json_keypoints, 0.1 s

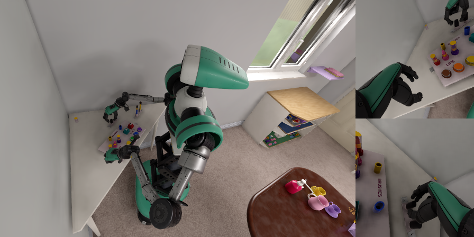R 437 -304 50, 2 2 -100, 94 34 3, 27, tips 15 26 124, 23 69 125, 6 67 126, -10 40 66, -22 39 59. L 375 74 122, 0 0 -100, -90 43 0, 38, tips 15 -21 125, 24 -73 126, 6 -73 126, -10 -40 66, -21 -39 60. Base. Camera 292 571 1019, -28 -66 -70, -96 16 23
{"right": {"points": [434.0, -306.5, 169.5, 414.7, -312.1, 48.9, 459.3, -296.1, 50.3], "thumb": [15.2, 25.6, 124.4], "index": [23.4, 68.5, 125.2], "middle": [6.1, 67.3, 125.7], "ring": [-9.7, 40.0, 66.2], "little": [-21.7, 39.2, 59.2]}, "left": {"points": [374.9, 74.0, 242.2, 349.1, 85.9, 122.1, 401.3, 61.1, 122.3], "thumb": [14.8, -20.5, 124.6], "index": [23.8, -73.2, 126.0], "middle": [6.2, -73.4, 125.7], "ring": [-10.2, -39.7, 66.2], "little": [-21.2, -38.9, 59.7]}, "base": [0.0, 0.0, 0.000]}

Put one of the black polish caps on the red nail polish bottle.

{"right": {"points": [434.1, -306.4, 165.2, 418.6, -310.7, 44.7, 455.6, -297.4, 45.9], "thumb": [15.2, 30.6, 124.4], "index": [23.4, 64.5, 125.2], "middle": [6.1, 61.3, 124.7], "little": [-21.5, 39.2, 59.3]}, "left": {"points": [374.8, 74.1, 242.2, 349.0, 86.0, 122.1, 401.3, 61.2, 122.4], "thumb": [14.7, -20.1, 124.6], "index": [23.8, -73.3, 126.0], "middle": [6.1, -73.4, 125.7], "ring": [-10.3, -39.8, 66.2], "little": [-21.3, -39.2, 59.3]}, "base": [0.0, -0.1, 0.000]}
